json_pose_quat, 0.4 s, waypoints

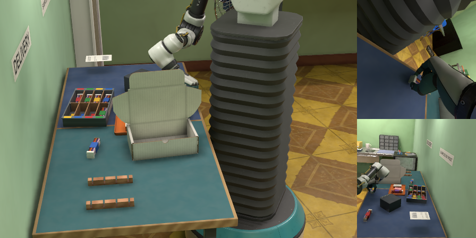R 264 -179 25, 23 11 -97, -32 95 4, 9, tips 15 29 124, 15 62 125, 7 44 71, -10 40 63, -21 39 56. Base. Camera 1935 507 881, -82 -36 -46, -40 92 -1
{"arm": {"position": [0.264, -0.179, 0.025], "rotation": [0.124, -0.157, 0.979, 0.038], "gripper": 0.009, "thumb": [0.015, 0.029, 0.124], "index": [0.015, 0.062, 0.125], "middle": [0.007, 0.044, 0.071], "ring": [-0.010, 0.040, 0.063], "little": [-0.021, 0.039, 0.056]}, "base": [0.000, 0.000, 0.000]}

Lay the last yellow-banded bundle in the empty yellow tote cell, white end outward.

{"arm": {"position": [0.264, -0.179, 0.031], "rotation": [0.125, -0.156, 0.979, 0.036], "gripper": 0.000, "thumb": [0.017, 0.049, 0.117], "index": [0.019, 0.041, 0.117], "middle": [0.007, 0.044, 0.067], "ring": [-0.010, 0.040, 0.059], "little": [-0.020, 0.040, 0.054]}}
